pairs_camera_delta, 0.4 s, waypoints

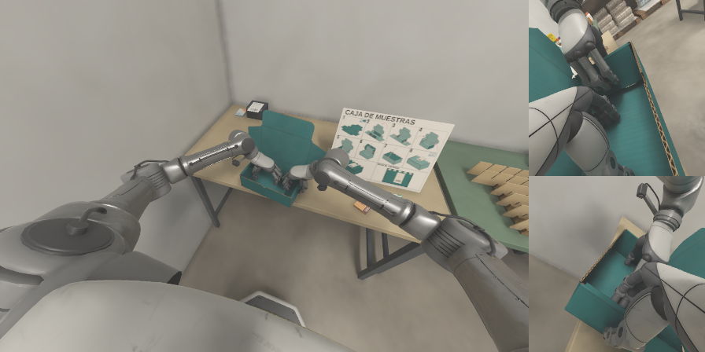R 130 57 762, 0 65 76, -88 -37 31, 37, tips 15 26 134, 25 79 135, 7 81 135, -11 77 131. L 5 18 828, 0 65 76, -98 -15 13, 76, tips 11 -5 134, 25 -97 135, 7 -98 134, -11 -99 131. Base. Camera 1439, 0 -65 -76

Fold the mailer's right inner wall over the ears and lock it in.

R: position x=+6 y=+3 z=+2 rotation rx=-0.1 ry=+0.1 rz=+0.0 grip=-10 thumb thumb_x=+0 thumb_y=+5 thumb_z=-1 index index_x=+0 index_y=-5 index_z=-1 middle middle_x=+0 middle_y=-4 middle_z=-1 ring ring_x=+0 ring_y=-2 ring_z=+0 | L: position x=-2 y=+5 z=+6 rotation rx=-0.2 ry=-0.6 rz=+0.3 grip=+1 thumb thumb_x=+0 thumb_y=+1 thumb_z=+0 index index_x=+0 index_y=-1 index_z=+0 middle middle_x=+0 middle_y=-1 middle_z=+1 ring ring_x=+0 ring_y=+1 ring_z=+0 | base forward=+0 left=+0 turn_left=+0.0
